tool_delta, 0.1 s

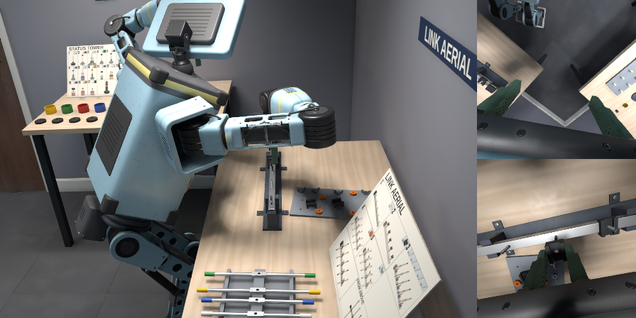R 72 739 1427, -1 100 0, 6 1 100, 29. L -218 492 1843, 0 100 0, -43 0 90, 110. Base. Camera 1628, -3 46 89, 100 7 0

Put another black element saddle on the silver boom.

R504501501500500501471 L500500500 B500500500
